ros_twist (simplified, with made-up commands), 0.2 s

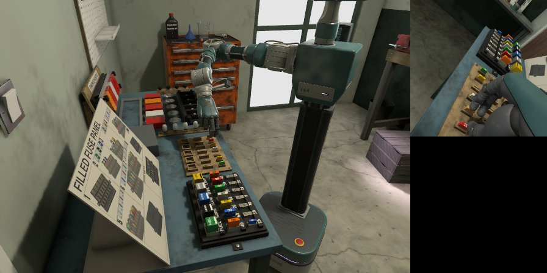R 395 -269 60, 6 5 -100, 65 75 8, 13, tips 15 33 124, 24 61 125, 7 61 125, -10 41 66, -21 39 60. Camera 1115 226 556, -70 -51 -51, -59 81 0

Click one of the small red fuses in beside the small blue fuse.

twist: {linear: {x: -0.012, y: -0.015, z: -0.034}, angular: {x: 0.00, y: 0.00, z: 0.00}}
gripper: {position: 0.014}
thumb: {thumb_x: 0.000, thumb_y: 0.000, thumb_z: 0.000}
index: {index_x: 0.000, index_y: 0.000, index_z: 0.000}
middle: {middle_x: 0.000, middle_y: 0.000, middle_z: 0.000}
ring: {ring_x: 0.000, ring_y: 0.000, ring_z: 0.000}
little: {little_x: 0.000, little_y: 0.000, little_z: 0.000}
